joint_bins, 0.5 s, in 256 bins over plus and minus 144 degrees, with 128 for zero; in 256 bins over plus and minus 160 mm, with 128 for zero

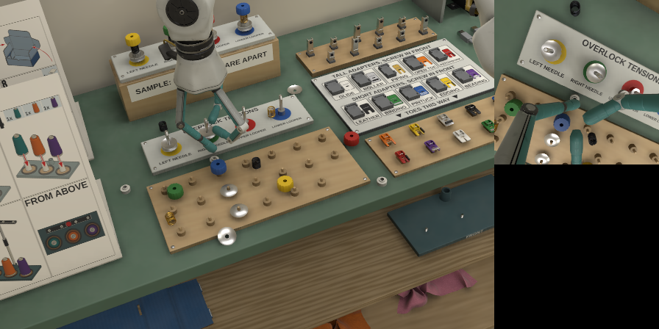R joints 43 106 -66 86 -76 67 -23, 317 -663 29, 0 0 -100, -100 -7 0, 8, tips 0 0 200, 14 8 146, -14 8 146. Torso joints 349. Base. Camera 368 112 732, -10 -71 -70, -97 22 -9

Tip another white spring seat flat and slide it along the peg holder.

129 128 127 128 128 129 130 12 128 128 128 128 128 128 128 128 128 128 128 128 128
